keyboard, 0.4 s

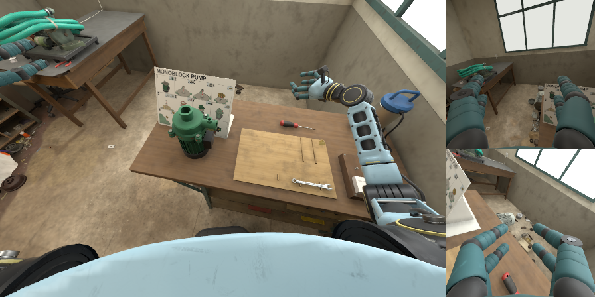R 315 377 561, -42 34 84, 75 -38 53, 39, tips 19 -27 131, 19 27 131, -19 27 131, -19 -28 131. L -456 147 321, -12 7 99, 98 14 11, 112, tips 19 66 131, 19 -66 131, -19 -66 131, -19 66 131. Base. Camera 675, 0 84 53, 100 0 0

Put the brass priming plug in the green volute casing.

R> d133 f108 s68 k5 e22 j13
